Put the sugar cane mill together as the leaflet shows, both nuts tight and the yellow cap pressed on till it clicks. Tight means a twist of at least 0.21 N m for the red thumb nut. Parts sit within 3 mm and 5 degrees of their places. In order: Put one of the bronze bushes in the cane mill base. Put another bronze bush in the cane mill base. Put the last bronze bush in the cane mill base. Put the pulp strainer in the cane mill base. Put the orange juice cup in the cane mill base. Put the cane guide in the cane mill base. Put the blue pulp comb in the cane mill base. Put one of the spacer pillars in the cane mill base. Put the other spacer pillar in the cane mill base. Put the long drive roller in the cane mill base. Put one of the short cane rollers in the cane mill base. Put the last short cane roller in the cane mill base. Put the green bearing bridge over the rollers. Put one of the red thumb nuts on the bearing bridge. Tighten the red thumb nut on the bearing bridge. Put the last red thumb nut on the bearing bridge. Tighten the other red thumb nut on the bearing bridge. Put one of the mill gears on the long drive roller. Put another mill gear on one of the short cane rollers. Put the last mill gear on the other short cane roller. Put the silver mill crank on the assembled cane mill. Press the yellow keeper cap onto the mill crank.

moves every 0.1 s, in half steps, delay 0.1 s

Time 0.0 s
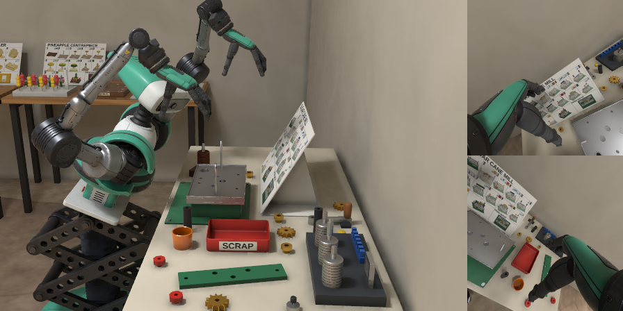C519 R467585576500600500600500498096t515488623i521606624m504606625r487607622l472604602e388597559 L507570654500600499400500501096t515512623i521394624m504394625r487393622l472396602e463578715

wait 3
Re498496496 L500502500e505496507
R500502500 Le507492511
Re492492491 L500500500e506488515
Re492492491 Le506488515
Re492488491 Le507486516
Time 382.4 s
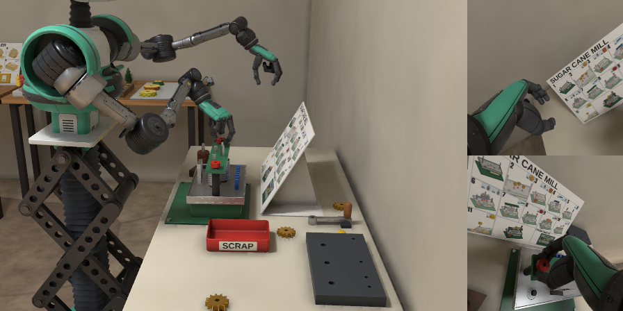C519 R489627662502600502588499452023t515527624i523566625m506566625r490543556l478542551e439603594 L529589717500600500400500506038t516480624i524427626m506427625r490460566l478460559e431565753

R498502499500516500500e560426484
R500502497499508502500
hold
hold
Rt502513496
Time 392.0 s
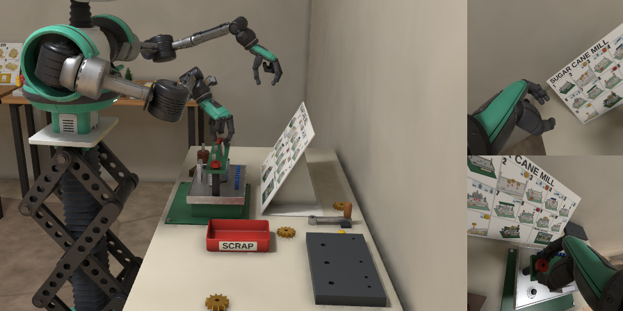C519 R489627661500600501586500449027t513523624i524566626m506566626r490542556l478542551e455578589 L529589717500600500400500506038t516480624i524427626m506427625r490460566l478460559e431565753

Rt501497500i500502500m500502500
Rt501495500i500509499m500508499r500500503l501498502
Rt501497500i500508499m500508499r500499504l500499502
Rt501499500i500505499m501507499r500497504l501498506
Ri500501500m501502500r500499505l500500504
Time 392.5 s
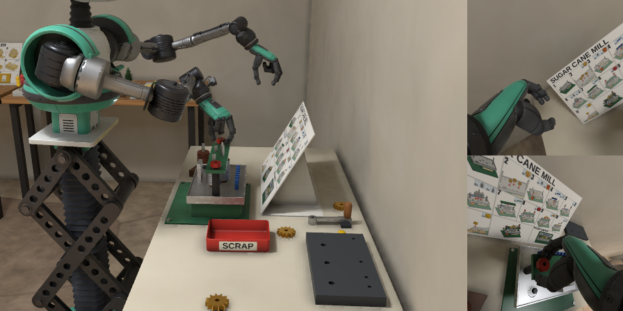C519 R488627662500600501586501449040t514519624i524574625m506574625r490542559l478541553e455578589 L529589717500600500400500506038t516480624i524427626m506427625r490460566l478460559e431565753

Rm500499500l500499503
Rr500500504l500500502
R500498500500478500500m500499500e506488479
R500498500500438500500r500500502l500500502
R501498498501408498500
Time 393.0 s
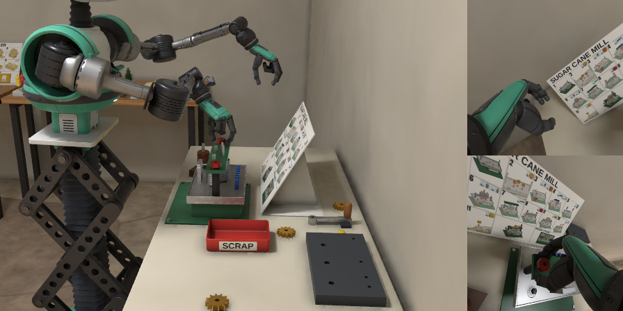C519 R488627662500600500591501458039t515520624i524574625m506574625r490540565l478540558e455577588 L529589717500600500400500506038t516480624i524427626m506427625r490460566l478460559e431565753

R501498496501394498500r500500501e507472403
R500498497500392500500l501500501
R501498498500390500500e496470414
R502498501502390501500
R500498500503392500500
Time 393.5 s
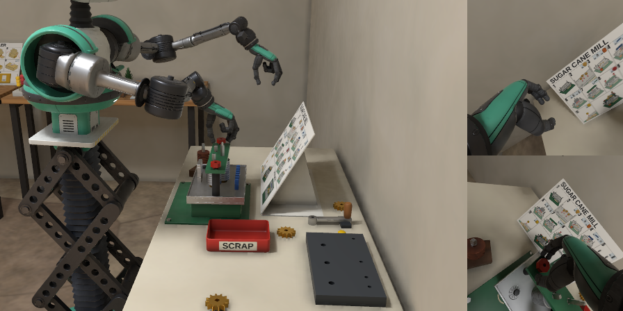C519 R488627662500600499589501545039t515520624i524574625m506574625r490540566l479540559e456571568 L529589717500600500400500507038t516480624i524427626m506427625r490460566l478460559e431565753

R500500500504396501500l500499500e496468461
R501498498503404500500
R503494500503410500500
R502496501502414501500
R500498503503414503500
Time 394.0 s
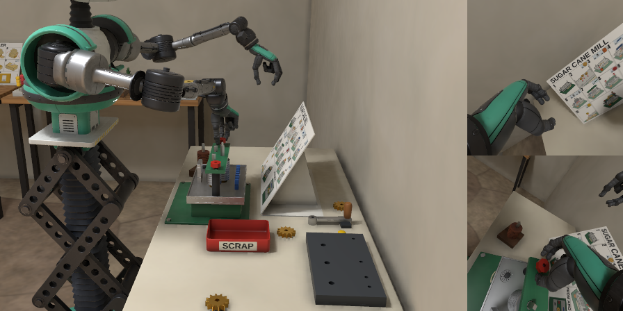C519 R488627661500600499526501597039t515520624i524574625m506574625r490540566l479539559e455565560 L529589717500600500400500506038t516480624i524427626m506427625r490460566l478460559e431565753

R499500502502408501500
R499500502503400500500e510522567
R500500500503394500500
R499500502500392500500
R497500500500392500500e504484622
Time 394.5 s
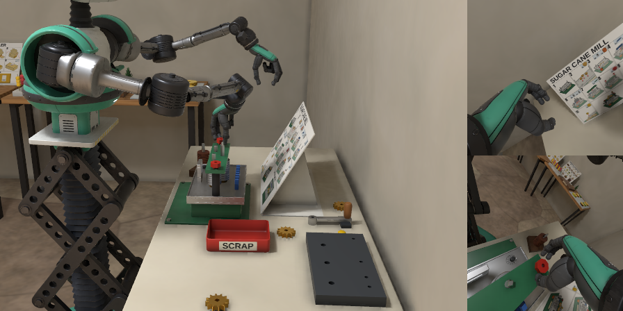C519 R488628662500600500446500584039t515520624i524574625m506574625r490540566l479539559e457570572 L529589717500600500400500506038t516480624i524427626m506427625r490460566l478460559e431565753

R497500500498392499500
R498498499498414499500
R497500500498452499500
hold
hold
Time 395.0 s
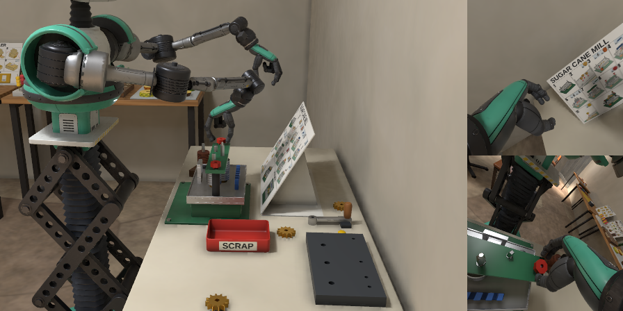C519 R488627662500600500406500533039t515519624i524574625m506574625r490540566l479539559e456567598 L529589717500600500400500506038t516480624i524427626m506427625r490460566l478460559e431565753

hold
hold
hold
Rt500504500i500495500m500496500
hold
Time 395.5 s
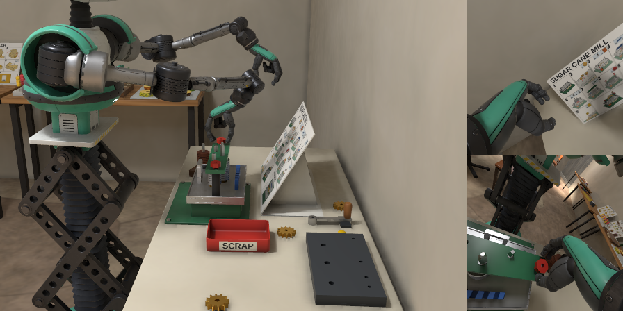C519 R488628662500600500406500533039t515519624i524574625m506574625r490540566l479539559e456567599 L529589717500600500400500506038t516480624i524427626m506427625r490460566l478460559e431565753

Rt500504500i500495500m500496500
Rt500499500i500495500m500496500
Rt500498500i500495500m500496500
Ri500495500m500496500
Ri500495500m500496500
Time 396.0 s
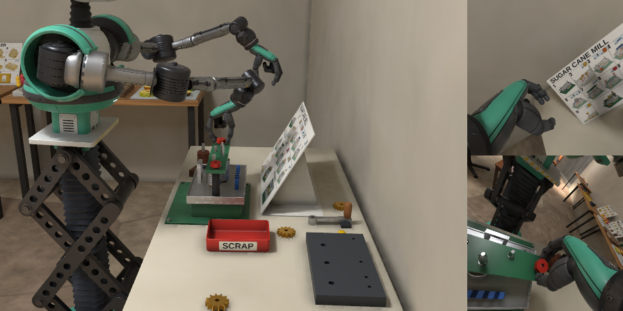C519 R488628662500600500406500533031t515520624i524565625m506567625r490540566l479539559e456567599 L529589717500600500400500506038t516480624i524427626m506427625r490460566l478460559e431565753

Ri500495500m500496500
Ri500495500m500496500
Ri500500499m500496500
Rm500496500
Rm500495500
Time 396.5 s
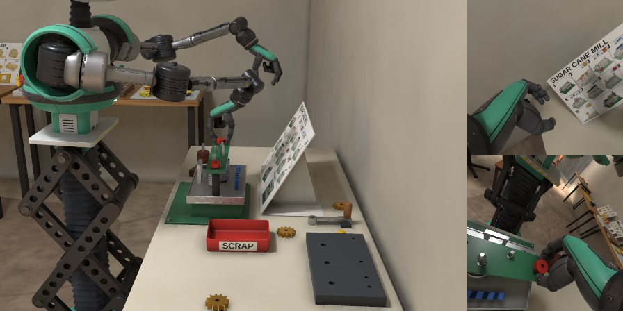C519 R488627662500600500406500533027t515520624i524563626m506561625r490540566l479539559e456567599 L529589717500600500400500506038t516480624i524427626m506427625r490460566l478460559e431565753

Rt501505500i499497500m500499500
Rt501510499i499494499m500497498r500500498l500501498
Rt501515497i499492498m499495497r500500497l501500497
Rt501514497i499492498m499494497
Rt501511498i499493498r500500497l501501497
Rr500500497l501500497
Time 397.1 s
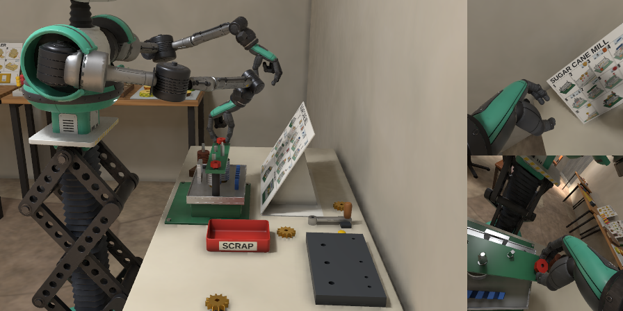C519 R488628662500600500406500533023t514523624i524562625m506561625r490540563l479539557e456567599 L529589717500600500400500506038t516480624i524427626m506427625r490460566l478460559e431565753

Rm500495498
Rr500500497l500500498
R501500498500522500500
R503500500500562500500e515506419
R503500500500594500500t502512498i499493498r499501498l500501498
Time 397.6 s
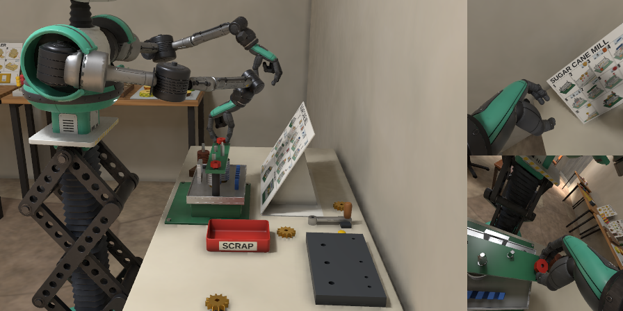C519 R488628662500600499407501537023t514523624i524562625m506561625r491540559l479540553e457567597 L529589717500600500400500506038t516480624i524427626m506427625r490460566l478460559e431565753

R503498497500606500500t502513497i498491497m500494497
R503498497502610501500t502515496m500493497
R501498498502610501500t503516496i498490497r500501499l500501499e492486393
R501498498502604501500
R498498499502594501500t503515497r500501499
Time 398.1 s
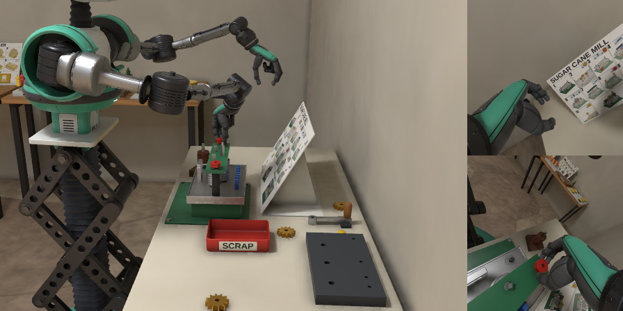C519 R489628662500600499468501595023t514524624i524562625m506561625r490541557l479541552e457568570 L529589717500600500400500506038t516480624i524427626m506427625r490460566l478460559e431565753

R498498499503588500500
R497500497500584500500e496476471
R497500497500584500500r500502499e496504486
R496500499500588500500
R496500499500596500500
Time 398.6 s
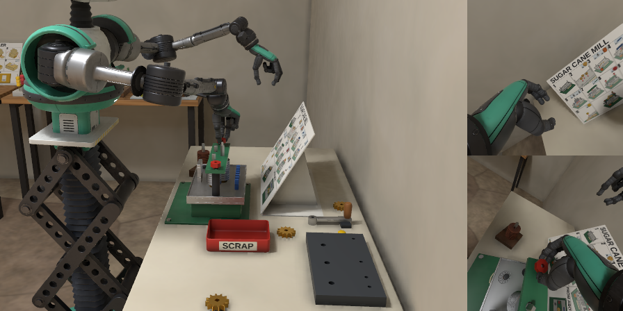C519 R489628662499600500542501591023t513524624i524562626m506561625r490542556l478541551e456562560 L529589717500600500400500506038t516480624i524427626m506427625r490460566l478460559e431565753

R496500499500604500500
R496500499498610499500
R496500502498610499500
R496500502498610499500e507524589
R496500502499608502500t505515496i498489496
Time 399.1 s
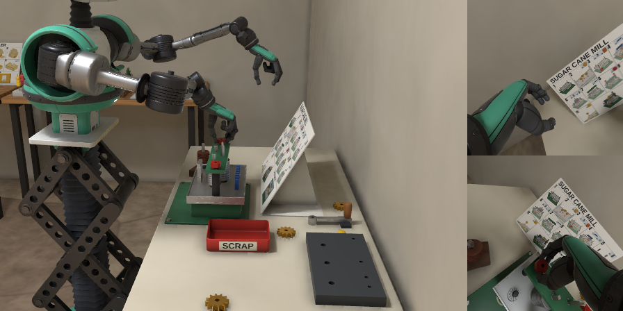C519 R489627661499600501597500526023t513524624i524562626m506561625r490543556l478541551e457569569 L529589717500600500400500507038t516480624i524427626m506427625r490460566l478460559e431565753

R495500503497608500500
R495500503497594500500e489524592
R493500505497556500500
hold
R496500505500502500500
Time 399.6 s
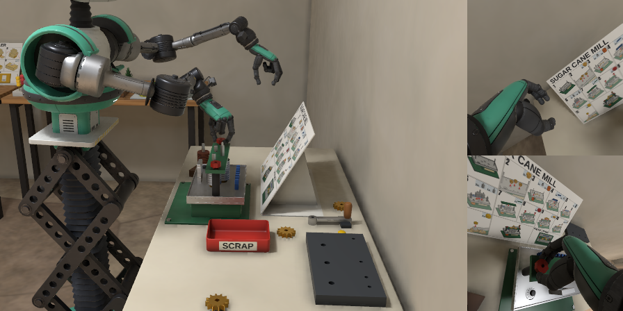C519 R489627661500600500586500450023t514524624i524562625m506561625r490543556l478541551e456574588 L529589717500600500400500507038t516480624i524427626m506427625r490460566l478460559e431565753

hold
Rt504513497i499491497m500494498
Rt502505499i499496499m500498499
Rt500499500i500501500m500501500
Rm500501500
Rt500498500i500501500m500501500
Rt500498500i500502500m500502500
Rt500495500i500504500m500504500
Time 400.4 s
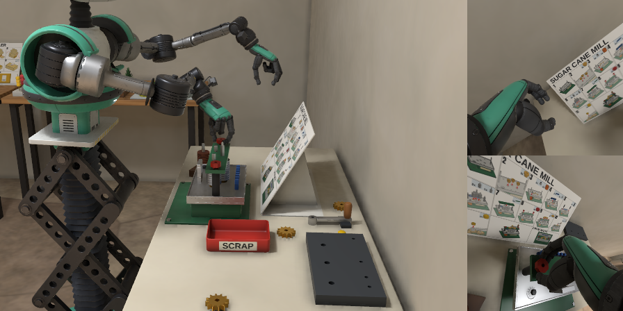C519 R489627661500600500586500449027t514522624i524565626m506563625r490543556l478541551e456574589 L529589717500600500400500506038t516480624i524427626m506427625r490460566l478460559e431565753

Rt501495500i500510499m500511499r500499502l501498503
Rt501498500i500508499m500512499r500498506l500498505
Rt501501501i500505500m500507500r500498504l500499504
Rm500501500r500498506l500499502
Rr500499505l500500502
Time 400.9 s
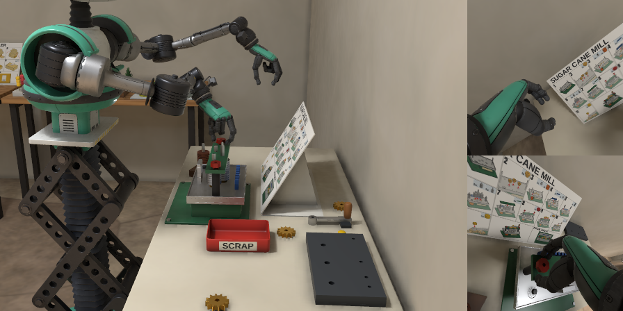C519 R489627661500600501586500449041t514518624i524574625m506576625r490541560l478540555e456574589 L529589717500600500400500506038t516480624i524427626m506427625r490460566l478460559e431565753

R500500500500498500500m500498500
R500500500500468500500
R502498501500428500500r500500501l501500502e511478436
R501498498500402500500
R501498498500394500500
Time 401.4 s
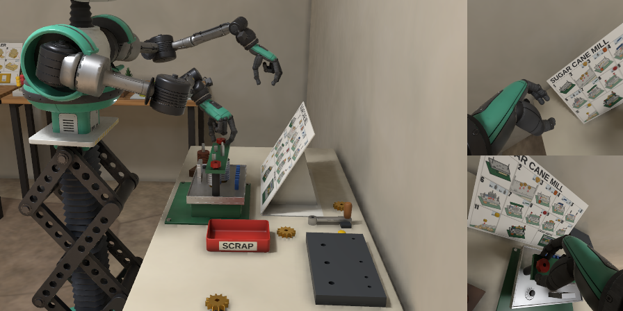C519 R489628662500600500595500469039t515519625i524574626m506573625r490540565l478539557e457572584 L529589717500600500400500506038t516480624i524427626m506427625r490460566l478460559e431565753

R500498500502392501500l500500501e497474409
R500498500503392500500l500500501
R499498502503394500500e491472428
R499500502502394501500
R500498500502400501500e498464470
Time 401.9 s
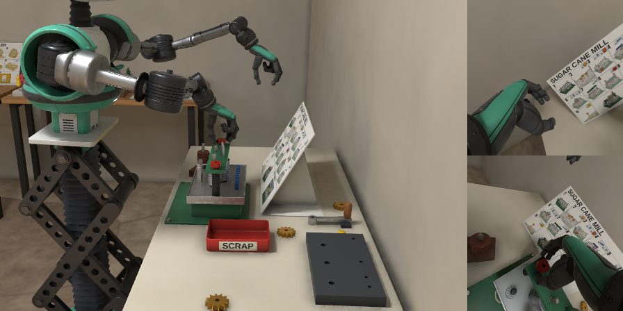C519 R488628662500600499583501556039t515519625i524574626m506573625r490540566l479539559e456566564 L529589717500600500400500506038t516480624i524427626m506427625r490460566l478460559e431565753

R502496501503410500500
R502496501503416500500
R502498501504418501500
R500498500503418503500
R500498500502412501500
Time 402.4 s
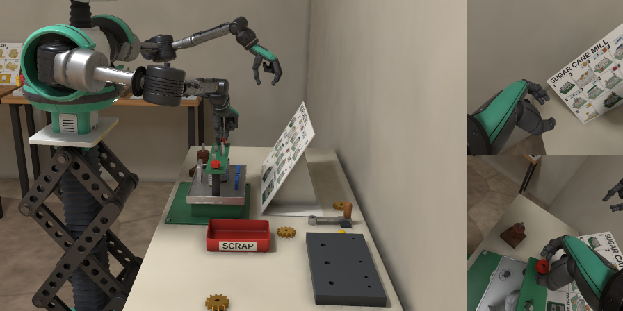C519 R488628662500600499519501598039t515519625i524574626m506573625r490540566l479539559e456563561 L529589717500600500400500506038t516480624i524427626m506427625r490460566l478460559e431565753

R497498503500402500500e508528566
R497500503500396500500
R496500502502392501500
R497500500500392500500
R496500499500392500500e492484630
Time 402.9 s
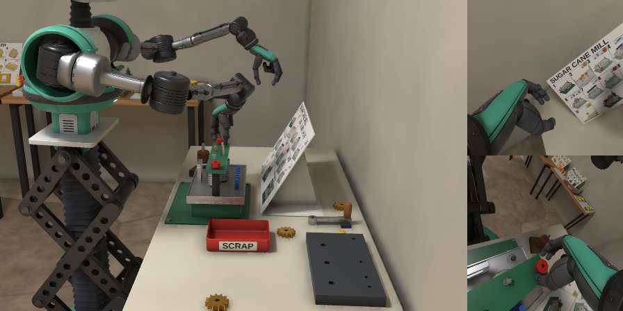C519 R488628662500600499440500580039t515519625i524574626m506573625r490540566l479539559e458570578 L529589717500600500400500506038t516480624i524427626m506427625r490460566l478460559e431565753

R497498500498418499500
R498498499498458499500
hold
hold
hold
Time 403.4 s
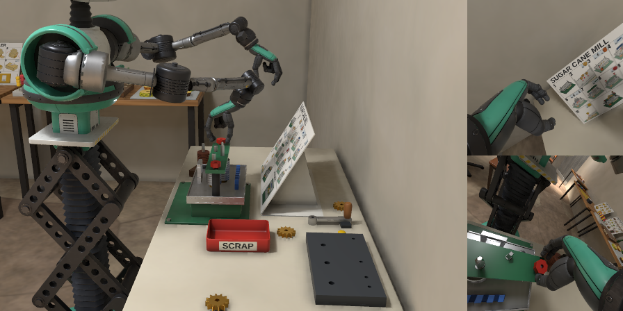C519 R488628662500600500407500537039t515519625i524574626m506573625r490540566l479539559e457567597 L529589717500600500400500506038t516480624i524427626m506427625r490460566l478460559e431565753

hold
R499500502500500500500t500502500i500499500
Rt500507500i500495500m500496501
hold
Rt500502499i500494500m500495500
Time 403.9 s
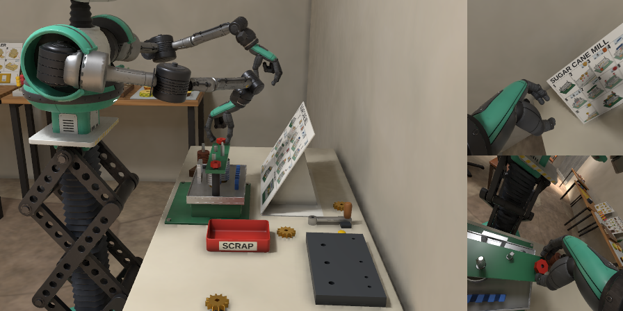C519 R488628662500600500407500537037t515521625i524572626m506573625r490540566l479539559e457567597 L529589717500600500400500506038t516480624i524427626m506427625r490460566l478460559e431565753

Ri500494500m500494499
Ri500494500m500494499
Ri500494500m500495500
Rt501501500i500494500m500496500
R500498500i500494500m500496500
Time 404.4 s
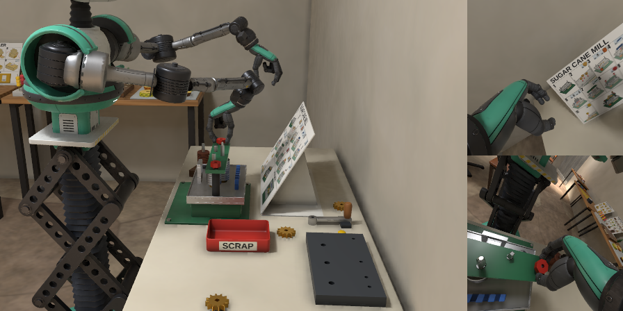C519 R488628662500600500407500537027t515521624i524563626m506564625r490540566l479539559e457567597 L529589717500600500400500506038t516480624i524427626m506427625r490460566l478460559e431565753

Rt500501500i500499499m500495500
Rm500495500
Rm500495500
Rt501507499i499494499m500499499
Rt501514497i499491498m500496497r500500498l500500498
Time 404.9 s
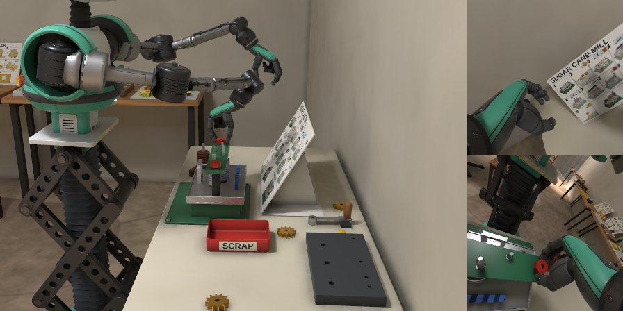C519 R488628662500600500407500537025t515520625i524562625m506559626r490540566l479539559e457567597 L529589717500600500400500506038t516480624i524427626m506427625r490460566l478460559e431565753

Rt501515497i499491498r500500497
Rm500495498l501500497
Rr500500497
Rm499495498r500500497l501501498
Rl500500498
R501500498500526500500i498491497m499494497r500500497l500500498
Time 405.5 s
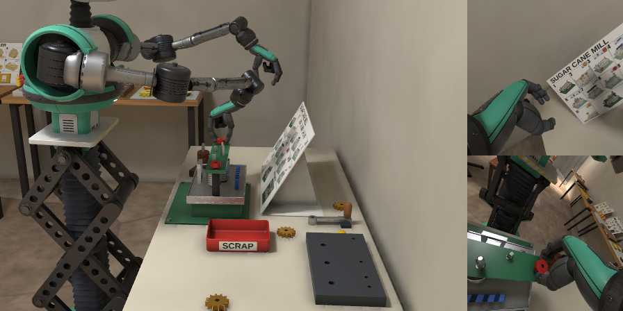C519 R488628662500600500407500537023t515522624i525561626m506560625r491540562l479540556e457567597 L529589717500600500400500506038t516480624i524427626m506427625r490460566l478460559e431565753

R503500500500564500500t502514497l500500498
R503500500500594500500r500501497l500501498e509510381
R504498498500606500500t503516496i498490497l500501498
R504498498500608500500t503518496i498489497m500494497l500501498
R503500497500608500500m500493497r499501498e493482398
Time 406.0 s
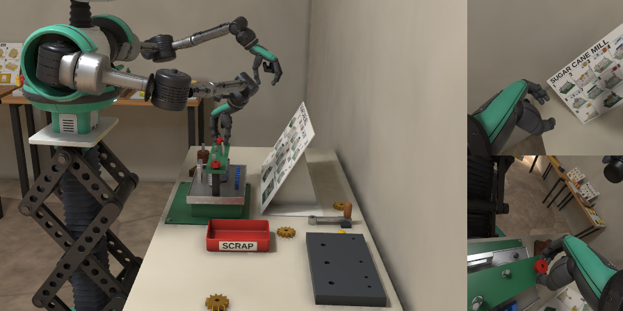C519 R488628662500600499439501580022t514523624i525561626m506559625r491541558l479540553e458569579 L529589717500600500400500506038t516480624i524427626m506427625r490460566l478460559e431565753

R501498498500602500500i497488496l500501499
R500498497503594500500r499501499
R500500497503586500500
R498500496500584500500t505517496r500502499e495486475
R497500497500584500500e495512488
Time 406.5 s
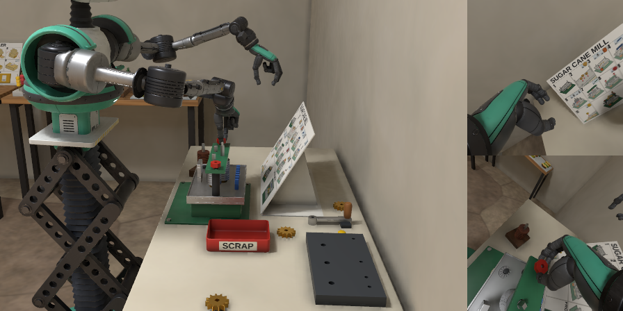C519 R489628662500600500519500598022t513523624i524561626m506560625r490542556l478542551e456562561 L529589717500600500400500507038t516480624i524427626m506427625r490460566l478460559e431565753

R497500497500590500500
R497500497500598500500
R497500497497606500500
R496500499498608499500
R496500499498608499500e508524576
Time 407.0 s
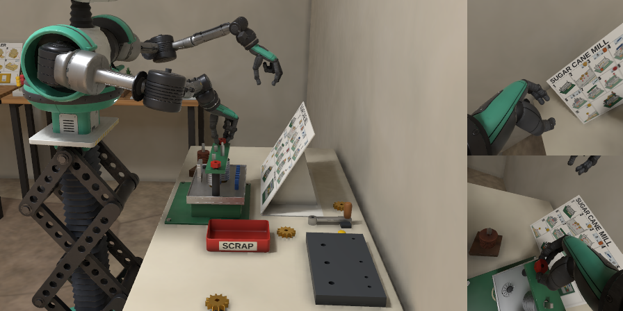C519 R489628661499600501583501556022t514523624i524561626m506560625r490543556l478542551e456566563 L529589717500600500400500507038t516480624i524427626m506427625r490460566l478460559e431565753

R496500499500608500500
R494500501497608500500
R494502501497608500500e494526601
R493500502497586500500
R495500503497546500500
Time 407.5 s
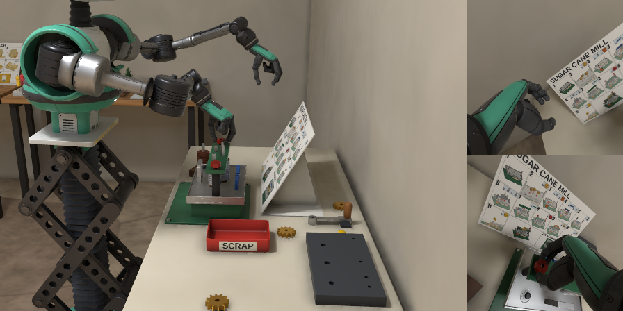C519 R489628660500600501595500468022t514523624i524561626m506559625r490543556l478542551e457573583 L529589717500600500400500506038t516480624i524427626m506427625r490460566l478460559e431565753

R496500505499514502500
hold
hold
R496500505500500500500t504513497i498491497m500494497
Rt501504499i499497499m500498499
Rt500499500i500501500m500501500
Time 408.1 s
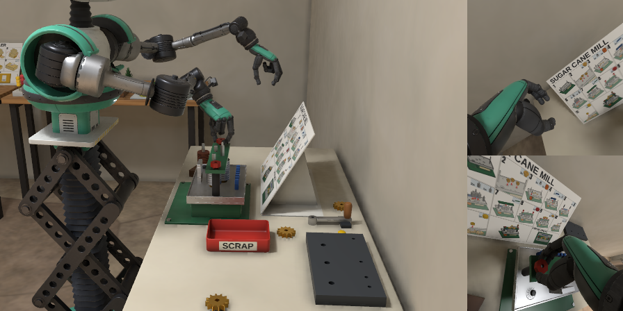C519 R489627660500600500586500449022t514523624i524561626m506560625r490543556l478542551e456574589 L529589717500600500400500506038t516480624i524427626m506427625r490460566l478460559e431565753

Rt500499500i500501500m500501500
Rt500498500i500501500m500502500
Rt500497500i500502500m500502500
Rt501495500i500506499m500507500r500499501l500499501
Rt501495500i500512499m500513500r500499502l500500503
Rt501498500i499510499m500513499r500498506l500499503
Rt501501500i499505500m500506500r500499504l501497504
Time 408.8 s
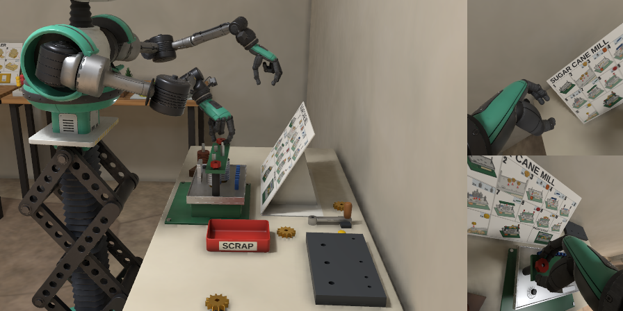C519 R489628661500600500586500449036t514518624i524569625m506568625r490542557l478541552e456574589 L529589717500600500400500506038t516480624i524427626m506427625r490460566l478460559e431565753

Rt500503500r500499507l501498505
Ri500499500m501498500r500499505l500500503
R500500500500494500500i500499500l500501503
R502500501500460500500t500501500m500499500r500500502l500500502
R503500500500422500500r500500501
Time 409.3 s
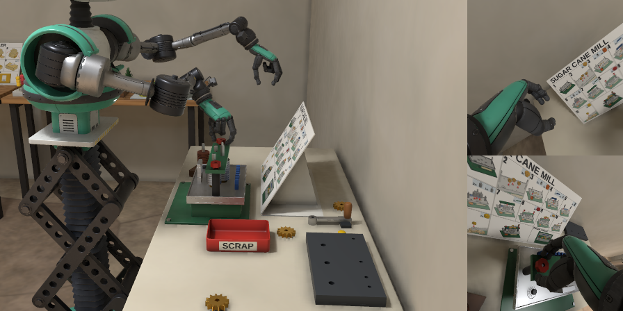C519 R489628661500600500587500450039t515520624i524574625m506574625r490540565l478540558e456574589 L529589717500600500400500506038t516480624i524427626m506427625r490460566l478460559e431565753

R501498498500400500500e509470410
R501498498503396500500
R500498500503394500500
R499500502502394501500e494474422
R500498503500394500500
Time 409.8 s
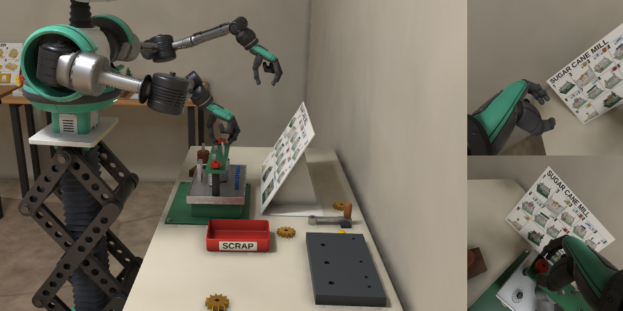C519 R489628661500600500597500525038t515520624i524574625m506574625r490540566l478539559e457569570 L529589717500600500400500507038t516480624i524427626m506427625r490460566l478460559e431565753

R500498503503396500500
R500498503503404500500e497470472
R499498502503410500500
R502496501503416500500
R500498500502416501500
